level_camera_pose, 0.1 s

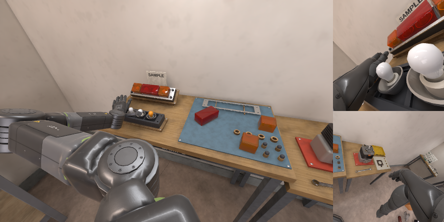R 395 148 3, 0 100 0, 93 0 36, 96, tips 15 -12 123, 21 106 124, 4 106 125, -13 107 122, -28 104 102. L -282 483 654, -12 84 53, 17 55 -82, 29, tips 56 -104 74, 26 -143 97, 4 -153 102, -17 -145 97, -39 -120 89. Base. Head 69 36. Camera 485, -5 60 80, 100 8 0
R599537251500600500593500536096t500500500i500500500m500500500r500500500l500500500 L429621413488584553517555418029t500500500i500500500m500500500r500500500l500500500 B500500500 E500500

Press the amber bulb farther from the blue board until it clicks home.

R598537251500600500593500536096 L429625413489583554517555418029l500497497
